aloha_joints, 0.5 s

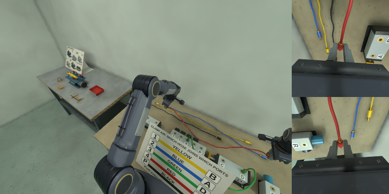R joints 6 52 -13 64 -21 50 82, 631 -375 136, 15 -16 -97, 99 10 14, 16. L joints -4 53 -10 69 -28 51 99, 629 265 137, 15 16 -98, -99 9 -14, 16. Torso joints 595. Base. Camera 42 48 795, 60 43 -68, 58 -81 0
[-0.064, 0.927, -0.170, 1.213, -0.482, 0.885, 1.725, 0.14, 0.101, 0.910, -0.232, 1.118, -0.362, 0.874, 1.438, 0.14, 0.595, 0.000, 0.000, 0.000]

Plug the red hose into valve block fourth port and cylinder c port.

[-0.004, 0.820, -0.077, 1.309, -0.404, 0.840, 1.635, 0.00, 0.193, 0.814, -0.125, 1.170, -0.266, 0.893, 1.307, 0.00, 0.595, 0.000, 0.000, 0.001]
